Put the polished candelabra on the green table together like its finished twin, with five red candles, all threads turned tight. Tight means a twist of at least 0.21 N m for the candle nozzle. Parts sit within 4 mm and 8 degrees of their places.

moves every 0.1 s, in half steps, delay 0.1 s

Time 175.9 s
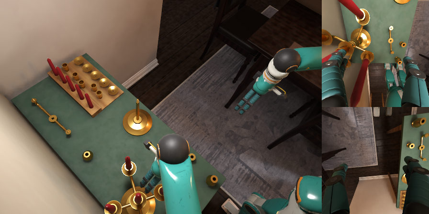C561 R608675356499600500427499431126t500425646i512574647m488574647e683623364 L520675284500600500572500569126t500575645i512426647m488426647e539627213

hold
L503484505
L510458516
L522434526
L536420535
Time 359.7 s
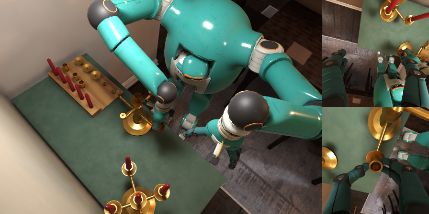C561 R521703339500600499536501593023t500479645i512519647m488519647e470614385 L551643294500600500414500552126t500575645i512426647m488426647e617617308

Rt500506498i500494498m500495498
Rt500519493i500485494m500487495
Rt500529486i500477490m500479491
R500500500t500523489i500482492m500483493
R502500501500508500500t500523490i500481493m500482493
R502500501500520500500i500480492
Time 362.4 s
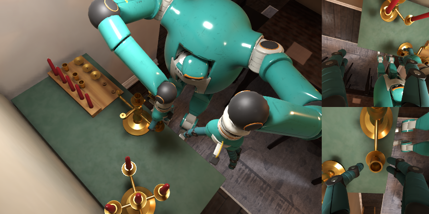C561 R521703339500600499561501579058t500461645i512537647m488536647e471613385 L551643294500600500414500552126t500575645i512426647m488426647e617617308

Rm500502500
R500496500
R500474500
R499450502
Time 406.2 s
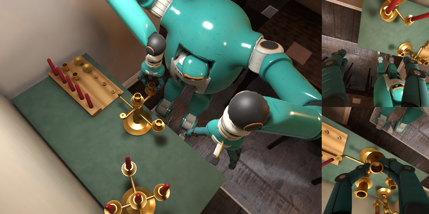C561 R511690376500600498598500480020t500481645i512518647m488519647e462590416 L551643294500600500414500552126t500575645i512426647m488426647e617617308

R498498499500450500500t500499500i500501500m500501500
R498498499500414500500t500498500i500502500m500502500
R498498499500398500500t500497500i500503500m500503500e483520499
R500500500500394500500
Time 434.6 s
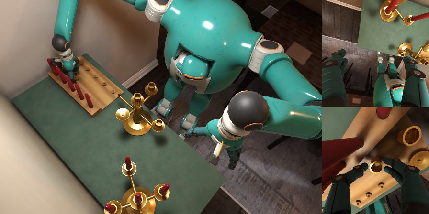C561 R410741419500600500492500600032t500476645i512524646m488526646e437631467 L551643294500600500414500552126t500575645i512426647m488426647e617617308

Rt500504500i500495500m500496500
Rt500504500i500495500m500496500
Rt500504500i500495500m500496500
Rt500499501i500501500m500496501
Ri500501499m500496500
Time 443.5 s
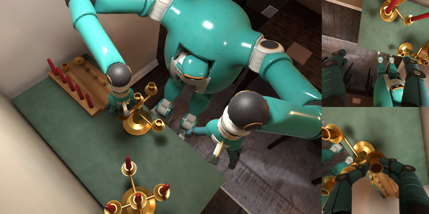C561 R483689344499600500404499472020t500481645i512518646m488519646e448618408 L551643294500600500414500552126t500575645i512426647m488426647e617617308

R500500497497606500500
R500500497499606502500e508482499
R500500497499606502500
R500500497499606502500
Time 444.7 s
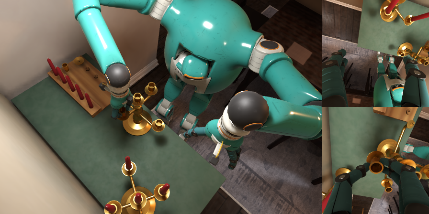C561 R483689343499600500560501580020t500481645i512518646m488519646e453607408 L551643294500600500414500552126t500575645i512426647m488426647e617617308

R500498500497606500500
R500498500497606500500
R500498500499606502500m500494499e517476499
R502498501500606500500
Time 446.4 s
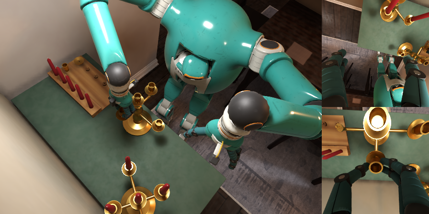C561 R483689344499600500588501453025t500478646i512520646m488520647e459599408 L551643294500600500414500552126t500575645i512426647m488426647e617617308

R500500497503394500500t500499500
R501500498501394498500t500499500
R500500500501392498500t500499500i500501500e487516503
R500502500501392498500t500499500
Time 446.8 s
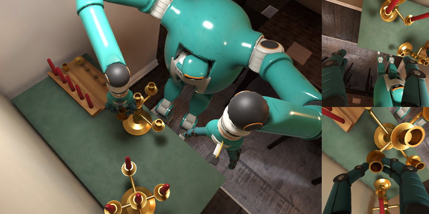C561 R483689343499600500595501531028t500477646i512521646m488522647e455604408 L551643294500600500414500552126t500575645i512426647m488426647e617617308

R501500498501394498500
R501500498501394498500i500501501m500501500
R501500498500394500500
R501500498500392500500e490518499
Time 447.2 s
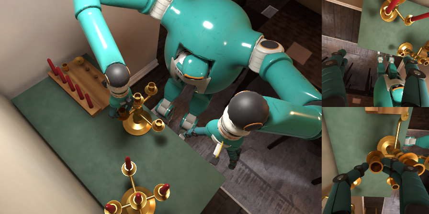C561 R483689343499600500543500590029t500476646i512523646m488523647e452609408 L551643294500600500414500552126t500575645i512426647m488426647e617617308

R501500498501392498500
R503500500503394500500e493514499
R503500500501394498500
R503502500501392498500
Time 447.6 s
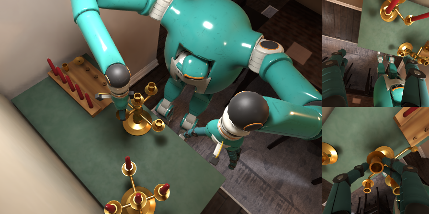C561 R483689343499600500465499594030t500476646i512523647m488523647e451612408 L551643294500600500414500552126t500575645i512426647m488426647e617617308

R502502501501392498500e492516501
R502500501500394500500
R502498501500394500500
R500498503501394498500e496512499
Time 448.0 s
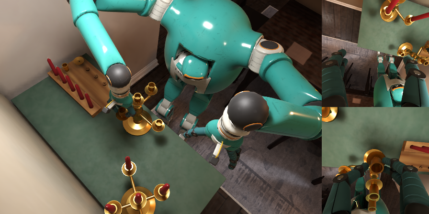C561 R484689343499600500408499539030t500476646i512523647m488523647e449616408 L551643294500600500414500552126t500575645i512426647m488426647e617617308

R500500503503392500500
R499500502503392500500
R500502500501394498500e494512500
R499500502501394498500
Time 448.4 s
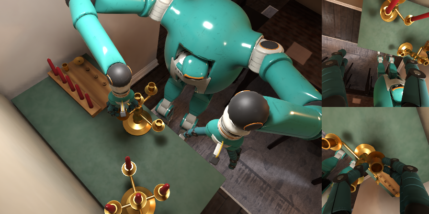C561 R484689344499600500408499460030t500476646i512523647m488523647e447619408 L551643294500600500414500552126t500575645i512426647m488426647e617618308

R500500503501392498500
R499500502501392498500
R499500502503394500500e497508500
R500500500503394500500
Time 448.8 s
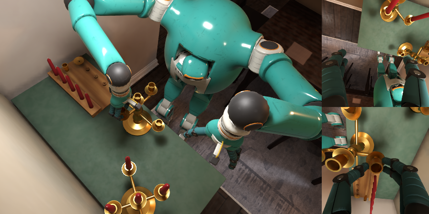C561 R483689344499600500465500406030t500476646i512523647m488523647e446622408 L551643294500600500414500552126t500575645i512426647m488426647e617618308

R500500500501400498500
R497502500501438498500
R498500499500478500500
hold
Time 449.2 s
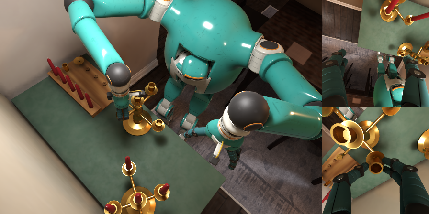C561 R483689344499600500522501402030t500476646i512523647m488523647e446624408 L551643294500600500414500552126t500575645i512426647m488426647e617618308

hold
Rt500505500i500495500m500496500
R500500500500502500500t500506500i500494500m500495500
R500500500500506500500t500503500i500494500m500495500
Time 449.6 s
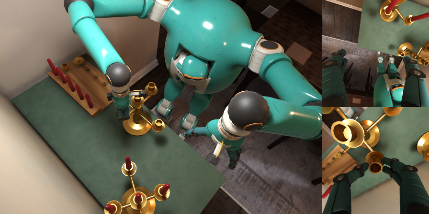C561 R483689344499600500522500402026t500478646i512521647m488521647e446624408 L551643294500600500414500552126t500575645i512426647m488426647e617618308

R500500500500518500500t500500499i500494500m500495500
R500500500500552500500t500505498i500497499m500498499e504488501
R502500501499586502500t500510497i500495498m500494498
R500500500499602502500t500514496i500493497m500491497
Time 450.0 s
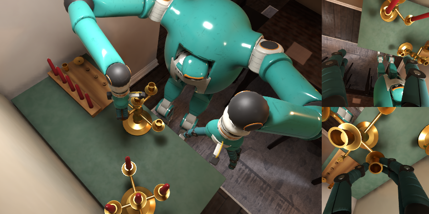C561 R483689344499600500494500400022t500479646i512517647m488520647e446622408 L551643294500600500414500552126t500575645i512426647m488426647e617617308

R500500500497606500500t500510496i500494497m500492497
R501500498499608502500t500509497e506484500
R501500498499608502500
R501498498499606502500
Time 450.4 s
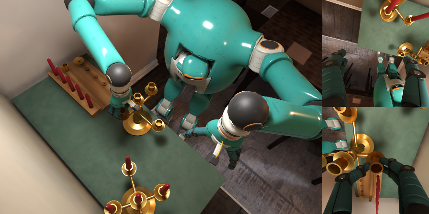C561 R484689344499600500425499434020t500481645i512517646m488520647e447619408 L551643294500600500414500552126t500575645i512426647m488426647e617617308

R500498500497606500500t500509497i500493498m500491497e506486500
R500498500497606500500t500508497
R500498500499608502500t500509497m500490497e508480499
R500498500499608502500
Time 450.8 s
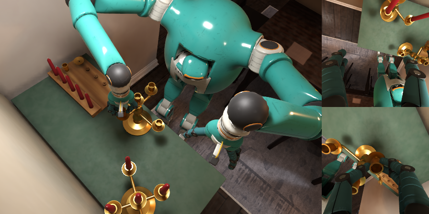C561 R483689343499600500400499509020t500481645i512518647m488520647e449616408 L551643294500600500414500552126t500575645i512426647m488426647e617617308

R500498500499606502500t500510497i500491497m500489497
R500498500499606502500t500511496i500490496m500488496
R500498500499606502500t500512496e510482498
R500498500499606502500
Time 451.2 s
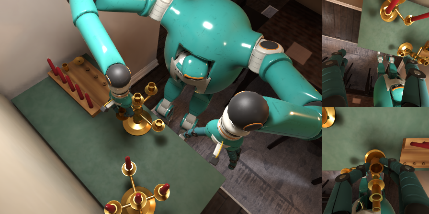C561 R483689343499600500437499578020t500481645i512517647m488520647e450613408 L551643294500600500414500552126t500575645i512426647m488426647e617618308

R502498501497608500500
R502498501497608500500t500511496i500491497m500489496e509482502
R503498500500606500500t500512496i500490497m500488496
R501498498500606500500e514480496
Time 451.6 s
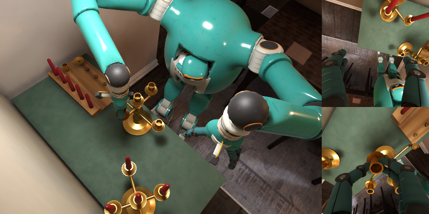C561 R483689343499600500513500599020t500481645i512517646m488519647e452610408 L551643294500600500414500552126t500575645i512426647m488426647e617617308

R503498500499606502500
R503498500499606502500
R501498498499606502500e514478499
R501498498499606502500
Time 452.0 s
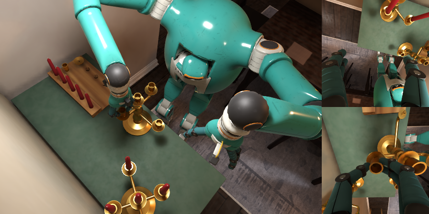C561 R482689344499600500580500560020t500481646i512517647m488519647e455605408 L551643294500600500414500552126t500575645i512426647m488426647e617617308

R501498498499606502500
R501498498497608500500e517474499
R501498498497608500500
R501498498499606502500
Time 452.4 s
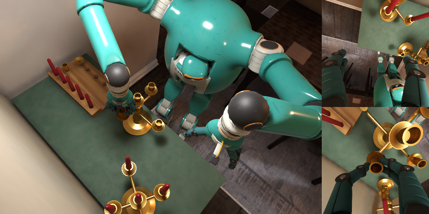C561 R483689344499600500599501484020t500481646i512517647m488519647e458600408 L551643294500600500414500552126t500575645i512426647m488426647e617617308

R501498498499598502500
R500498497499562502500
R498498499499522502500
R498498499500504500500
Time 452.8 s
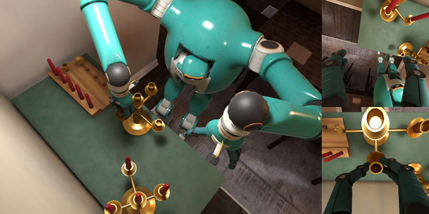C561 R483689344499600500574501433020t500481646i512517647m488519647e461597407 L551643294500600500414500552126t500575645i512426647m488426647e617617308

hold
hold
R498498499500496500500t500510496i500493497m500491497
R498498499500484500500t500503499i500498499m500497499
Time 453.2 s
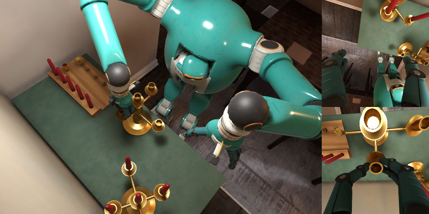C561 R483689344499600501574501432020t500481646i512517647m488519647e461598407 L551643294500600500414500552126t500575645i512426647m488426647e617617308

R497498497500448500500t500499500i500501500m500501500
R497498497500412500500t500498500i500502500m500502500
R498498496501396498500t500497500i500503500m500503500e483520501
R500500497501394498500t500497500i500503500m500504500
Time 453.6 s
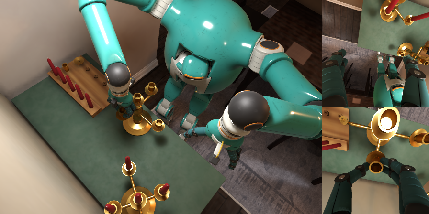C561 R483689344499600500596501473025t500479646i512520647m488521647e458601408 L551643294500600500414500552126t500575645i512426647m488426647e617617308

R501502498501394498500m500502500
R500500500501392498500
R500500500501392498500i500501500e490516499
R501500498501392498500
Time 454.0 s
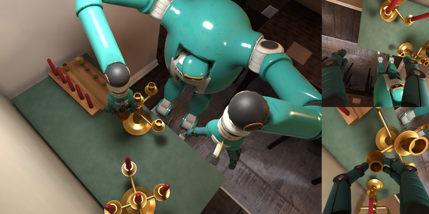C561 R483689343499600500586501551030t500476646i512522647m488524647e454606408 L551643294500600500414500552126t500575645i512426647m488426647e617617308

R503500497500392500500
R501502498500394500500
R502500501503394500500
R503500500503392500500e493514499
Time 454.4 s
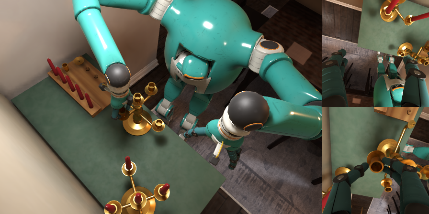C561 R483689343499600500523500597030t500476646i512523647m488524647e452610408 L551643294500600500414500552126t500575645i512426647m488426647e617617308

R501500498501394498500
R503500500501394498500
R502502501501392498500
R502500501501392498500e494510500
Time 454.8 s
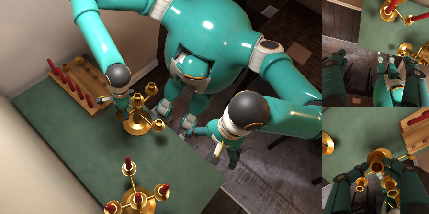C561 R483689343499600500446499584030t500476646i512523647m488524647e450614408 L551643294500600500414500552126t500575645i512426647m488426647e617617308

R502500501501394498500
R502500501501394498500
R502500501500392500500
R499500502500392500500e494514500
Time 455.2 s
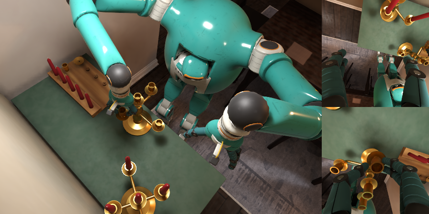C561 R484689343499600500402499519030t500476646i512523647m488524647e448617408 L551643294500600500414500552126t500575645i512426647m488426647e617617308

R499500502501394498500
R499500502501394498500
R500502503503392500500e496512499
R502498501503392500500
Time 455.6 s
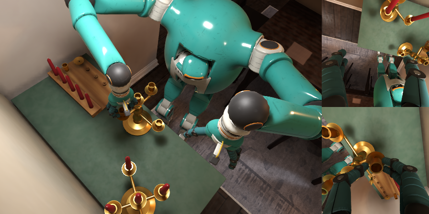C561 R483689344499600500419499442030t500476646i512523647m488524647e447620408 L551643294500600500414500552126t500575645i512426647m488426647e617617308

R499500502501394498500
R499500502501394498500e496510502
R497500500501392498500
R498500499501400498500
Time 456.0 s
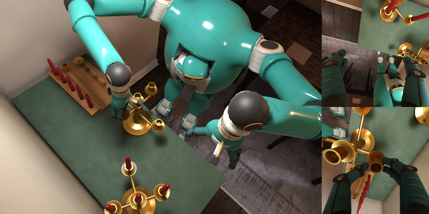C561 R483689344499600500486500401030t500476646i512523647m488524647e446623409 L551643294500600500414500552126t500575645i512426647m488426647e617617308

R500502500502438501500
R500500500500478500500
R500500500500496500500
hold
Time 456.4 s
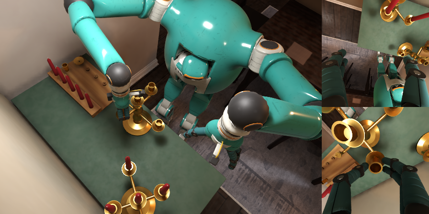C561 R483689344499600500524500403030t500476646i512523647m488524647e445624408 L551643294500600500414500552126t500575645i512426647m488426647e617617308

Rt500506500i500494500m500495500
R500500500500502500500
Rt500506500i500493500m500495500
R500500500500506500500t500501499i500493499m500495500
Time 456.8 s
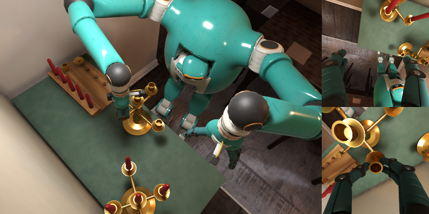C561 R483689344499600500523500403022t500480647i512518648m488520647e445624408 L551643294500600500414500552126t500575645i512426647m488426647e617617308

R500500500500518500500t500505498i500496498m500498499
R500500500500552500500t500510496i500494497m500494498e504490498
R502500501499586502500t500515494i500491496m500491496
R503498500499604502500t500516494i500489496m500490496
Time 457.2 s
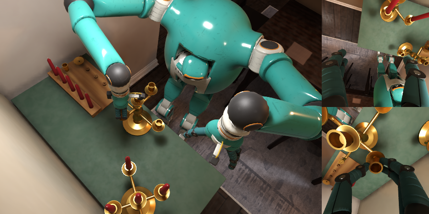C561 R483689344499600500486500401020t500481646i512517647m488519647e446623408 L551643294500600500414500552126t500575645i512426647m488426647e617617308

R501498498497606500500t500515495e506484500
R501498498497606500500t500514495
R501498498499608502500
R501498498499608502500e507486498
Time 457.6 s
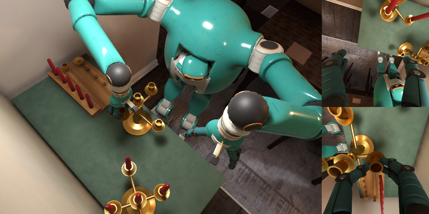C561 R483689344499600500419499441020t500481645i512517647m488519646e447620408 L551643294500600500414500552126t500575645i512426647m488426647e617618308

R501498498499606502500
R501498498497606500500e508482499
R501498498497608500500
R500498497499608502500
